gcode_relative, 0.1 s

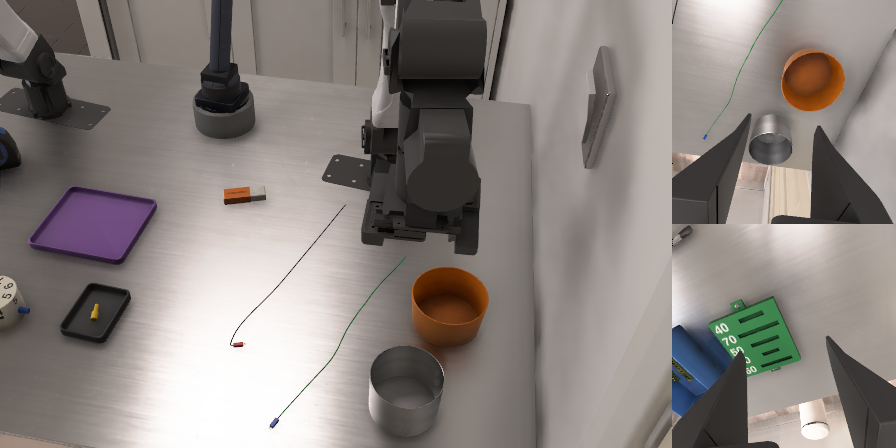R 397 -296 127, 4 0 -100, 5 100 0, 75. L 314 396 161, 3 3 -100, -15 99 3, 59. Camera 871 476 701, -69 -22 -69, -31 95 0

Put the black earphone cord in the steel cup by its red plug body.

T2 G91 G1 X9.2 Y-15.9 Z-6.4 A-0.3 B-0.3 C6.6 S51.0
